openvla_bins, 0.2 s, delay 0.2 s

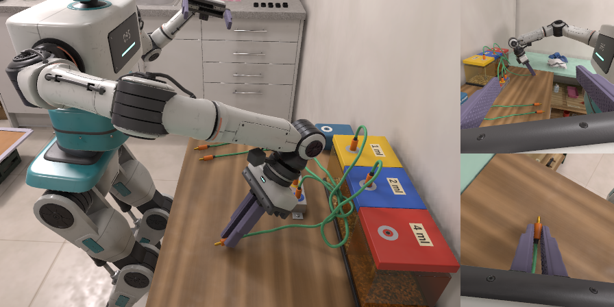R -1 176 736, -54 78 31, -35 -55 76, 12. L -70 -422 1106, 10 63 -77, -96 -14 -24, 128. Base. Camera 603, 1 -82 -58

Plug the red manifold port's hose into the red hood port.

147 108 106 138 145 104 0 128 128 128 128 128 128 255 128 128 128
